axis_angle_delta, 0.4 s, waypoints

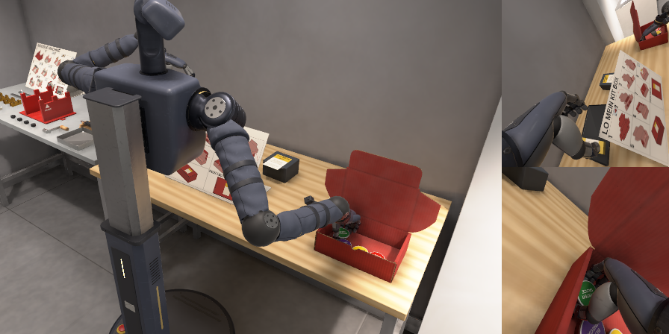R 318 -537 822, 10 -1 -99, 99 -4 10, 43, tips 15 14 124, 21 71 126, 4 75 125, -12 68 122, -28 69 109. L 418 223 1177, 6 -7 -100, -64 76 -10, 66, tips 15 -6 124, 21 -87 125, 4 -87 125, -12 -88 122, -28 -90 109. Base. Camera -779 -808 1696, 75 43 -50, 51 -86 2

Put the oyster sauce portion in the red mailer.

right position: -0.1 0.1 0.0; rotation: 0.34 -0.93 0.11 0.1; gripper: 7.6; thumb: 0.0 -1.4 0.0; index: 0.0 2.1 0.0; middle: 0.0 2.1 0.0; ring: 0.0 2.3 0.0; little: 0.0 2.3 -0.1
left position: 0.0 0.0 0.0; gripper: 6.6; thumb: 0.0 -0.1 0.0; index: 0.0 0.0 0.0; middle: 0.0 0.0 0.0; ring: 0.0 0.0 0.0
